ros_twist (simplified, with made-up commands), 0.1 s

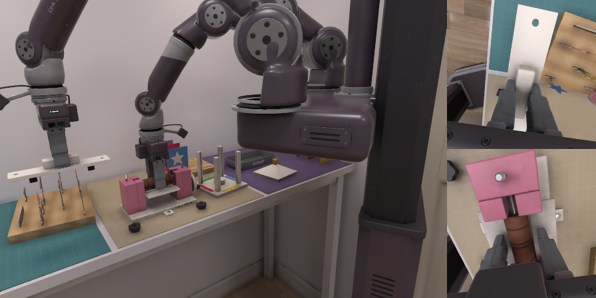R 437 105 77, 0 0 -100, 91 -41 0, 44. L 483 337 206, 1 0 -100, 91 -41 1, 19. Base. Camera -137 676 388, 50 -82 -27, -86 -51 -3

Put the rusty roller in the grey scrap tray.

right_twist: {linear: {x: 0.004, y: 0.000, z: -0.002}, angular: {x: 0.00, y: 0.00, z: 0.00}}
right_gripper: {position: 0.004}
left_twist: {linear: {x: 0.000, y: 0.000, z: 0.000}, angular: {x: 0.00, y: 0.00, z: 0.00}}
left_gripper: {position: 0.000}
cmd_vel: {linear: {x: 0.000, y: 0.000}, angular: {z: 0.00}}
